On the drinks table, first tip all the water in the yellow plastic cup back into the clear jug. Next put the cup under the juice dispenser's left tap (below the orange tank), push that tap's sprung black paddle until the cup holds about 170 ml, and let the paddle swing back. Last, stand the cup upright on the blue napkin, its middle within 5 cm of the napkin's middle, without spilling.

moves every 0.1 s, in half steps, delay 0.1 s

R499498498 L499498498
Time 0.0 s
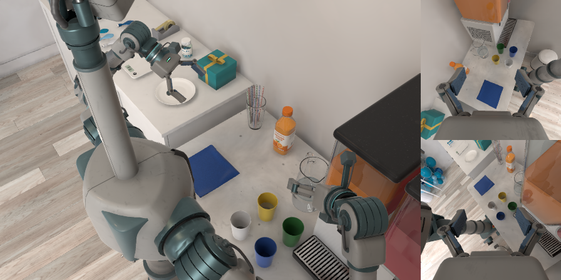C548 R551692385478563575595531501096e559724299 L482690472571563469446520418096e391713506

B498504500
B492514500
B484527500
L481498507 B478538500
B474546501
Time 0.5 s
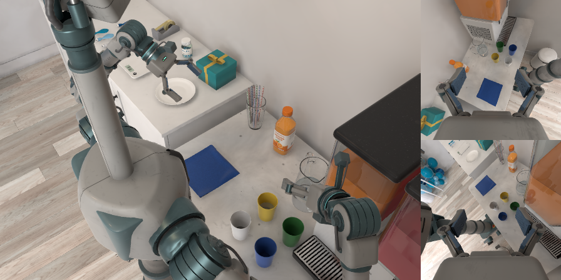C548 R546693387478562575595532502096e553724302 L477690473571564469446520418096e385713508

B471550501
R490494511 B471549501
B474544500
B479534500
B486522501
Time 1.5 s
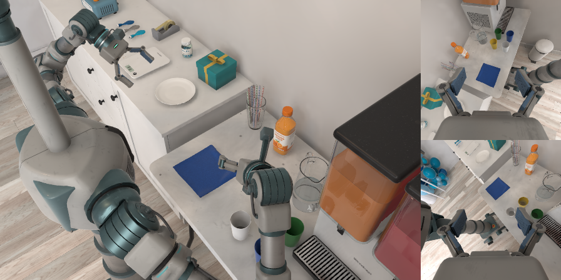C548 R512693404478562575595532502096e517725319 L442690491571564470447520418096e349710527

B498555500
B498561500
B498564500
B498562499
B498556499
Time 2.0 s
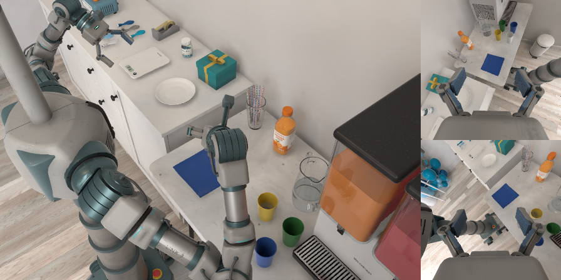C548 R489692434478563574595530502096e502723345 L420691520572562469447519417096e333717548

B499549500
B499541500
B499531500
B499520500
hold
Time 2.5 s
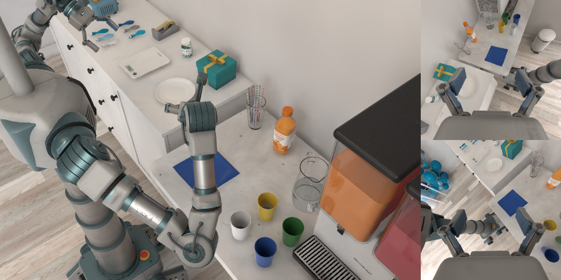C548 R476692452478563575595531502096e485725364 L406691539571563469447520418096e317711571

hold
hold
hold
hold
hold
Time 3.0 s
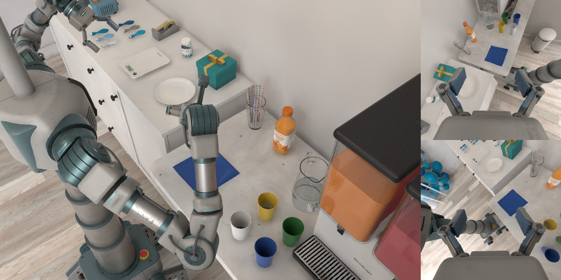C548 R477693450478562575595531502096e483725365 L408690537571563469447520418096e316711572

hold
hold
hold
hold
R505508497502504499500 B500500500
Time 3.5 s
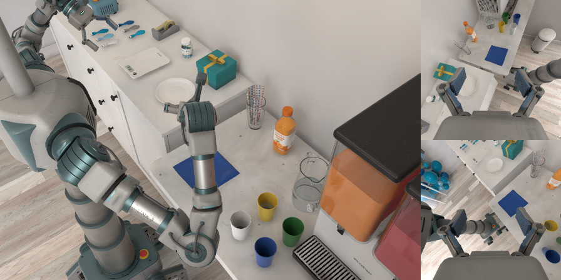C548 R476692452478563575595531502096e484724366 L406690539571563469447520418096e316713572

R513520500505508497500
R524538504508514494500
R533556509512520492500
R543572510514526491500
R550582511514530489500
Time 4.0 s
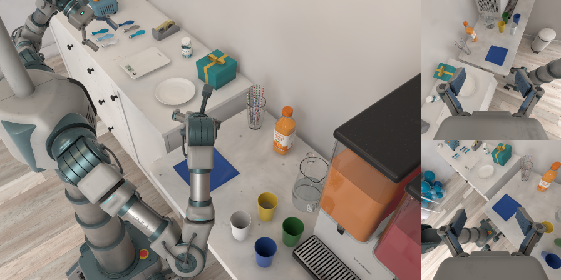C548 R482703454491557581596527492096e477733364 L407690539571563469447520418096e316713572

R553584512516532488500e405588506
R553586512516532488500
R553586512516532488500
R553588512516532488500
R550586511516532488500
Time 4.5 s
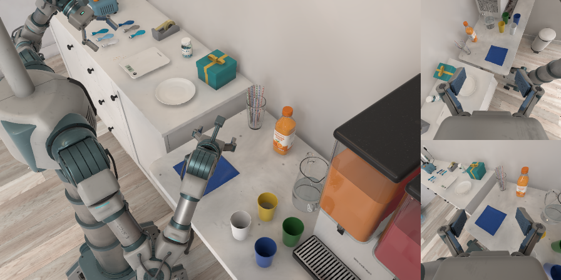C548 R498726458520543588593521469096e451755365 L407690539571563469447520418096e316713572

R550588511516532488500
R551586513516532488500
R551586513516532488500
R551586513516532488500
R551584513516532488500
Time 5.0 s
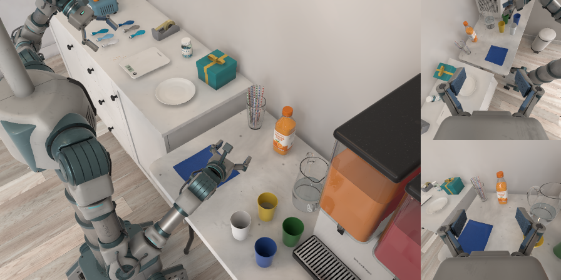C548 R514752463552523582581518444096e422768378 L406690539571563469447520418096e316713572

R545576511514528489500
R538564510514524491500
R528544507510518493500
R517524503507512497500
R507510501504506498500
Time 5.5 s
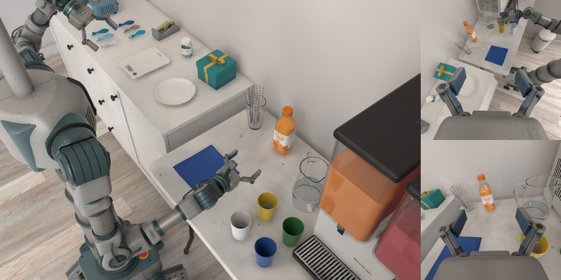C548 R523767465568511573570519431096e416770385 L406690539571563469447520418096e316713572

hold
hold
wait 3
R500496496
R500494496
R500496496
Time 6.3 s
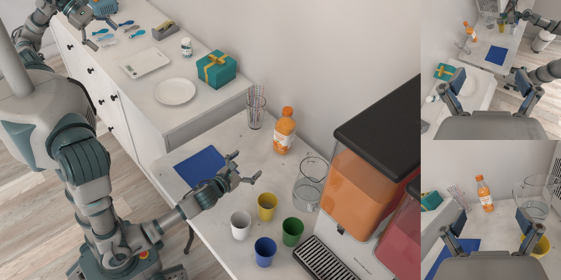C548 R524768465569510572569520430096e416771387 L406690539571563469447520418096e316713572

hold
hold
hold
R502496499502500499500
R504490505505502497500
R510482511511504495500
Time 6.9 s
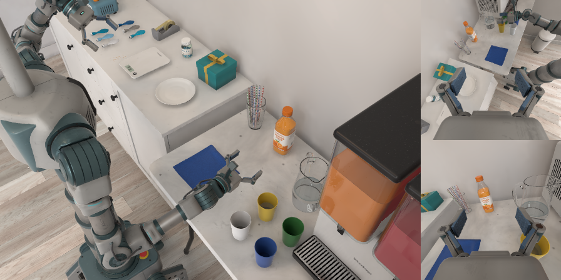C548 R524767466570509571569520430096e417771387 L406690539571563469447520418096e316713572

R514474515516506492500
R519470517520510490500
R524468517523514489500
R528466517526518490500
R533468513527524491500
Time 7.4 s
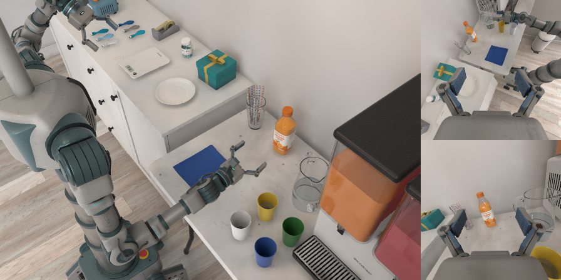C548 R529761470576491565564527428096e421771390 L406690539571563469447520418096e316713572

R535474508528528493500e525502539
R537484502525534497500e533500531
R539498493523540502500e534498535
R536514487520544508500e534496539
R532528483513546514500e534494539
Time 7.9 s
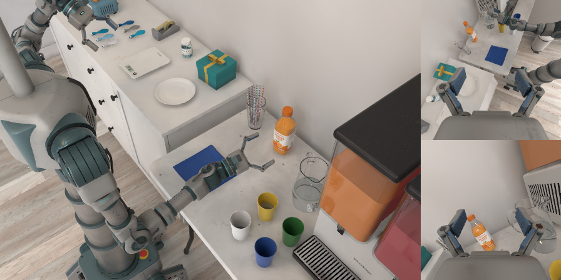C548 R540758471591478534541544420096e428771399 L406690539571563469447520418096e316713572

R523544478508548521500e535492541
R515556475501550526500e535490541
R505562473497550530500e537488540
R495566471492548535500e538488537
R484568472488544539500e539486535
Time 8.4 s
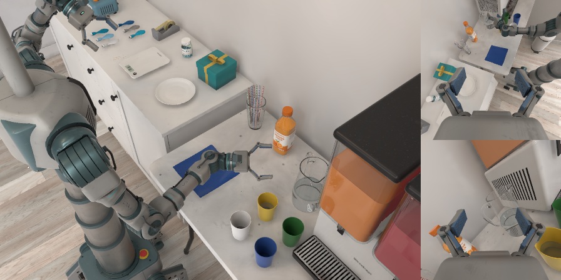C548 R544773466599499489491549413096e438769408 L406690539571563469447520418096e316713572

R477564471484542541500e540482532
R474558468484538541500e541480529
R472550469485534543500e541480525
R473540471484530541500e541480520
R474530473487526537500e537480518
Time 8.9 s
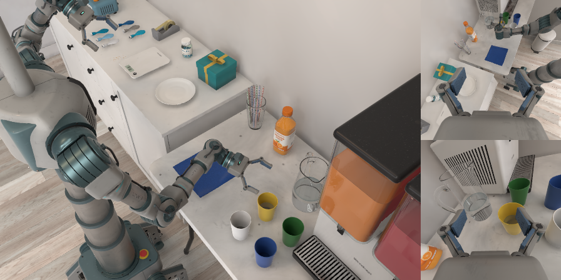C548 R537790459583531454447524419096e448764416 L406690539571563469447520418096e316713572

R476520474489520532500e531482514
R479512479490516525500e525484510
R485508483493512519500e520488508
R493502490496508511500e512492507
R496500495
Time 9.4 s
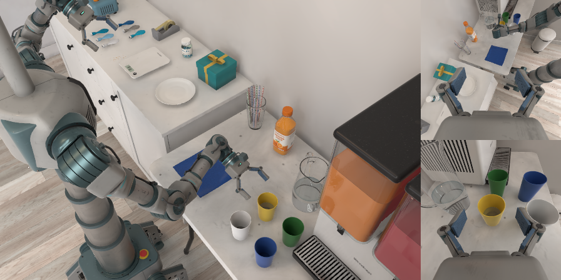C548 R532795454566543439432501427096e456760418 L406690539571563469447520418096e316713572

R498498496
hold
hold
R504504494
R510512489
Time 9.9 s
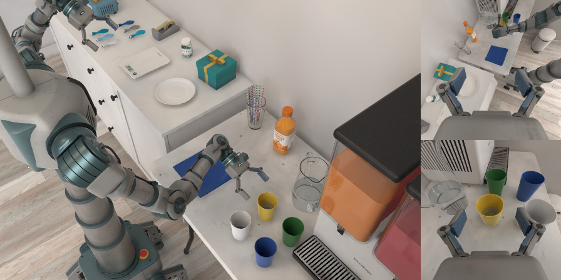C548 R532795454565543438431500428096e457760418 L406690539571563469447520418096e316713572

R519522480501500502500
R525532474
R525534474
R523532478502498499500
R517530481
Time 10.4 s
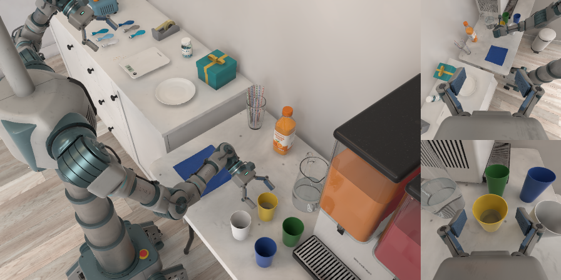C548 R538803449565544438431500428096e458759418 L406690539571563469447520418096e316713572

R515528484
R512524488
R506516490
R502506495
hold
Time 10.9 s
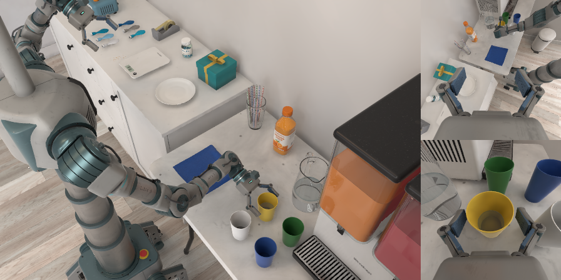C548 R541810446565544438431500427096e459758419 L406690539571563469447520418096e316713572

R499498498
hold
R498498496501500502463
hold
R500496496500500500500
hold
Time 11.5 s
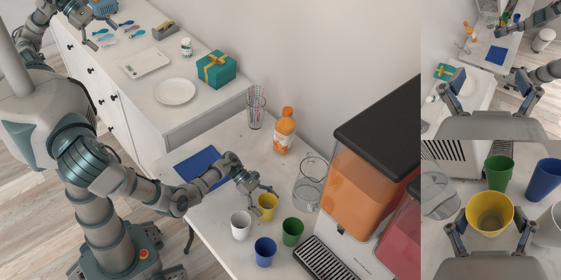C548 R541810446565545439431500427070e459758419 L406690539571563469447520418096e316713572

R499498498
hold
R499496498
R499488498500498500500
R501474497500496500500
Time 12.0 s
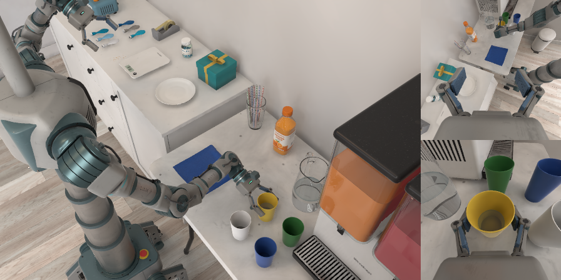C548 R541810446565544439432500427070e459758419 L406690539571563469447520418096e316713572

R501452497500494500500
R501430497500492500500
R504412498501488497500
R504402500501486497500
R511396504505482496500
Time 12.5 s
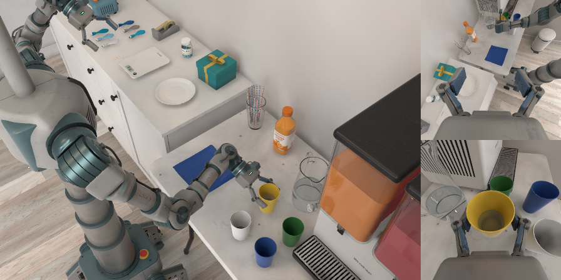C548 R542793446571545445439501421070e460760409 L406690539571563469447520418096e316713572

R517398507511478495500
R522408514516476492500
R527418518517474490500
R530426521520474490500
R534434524522474490500
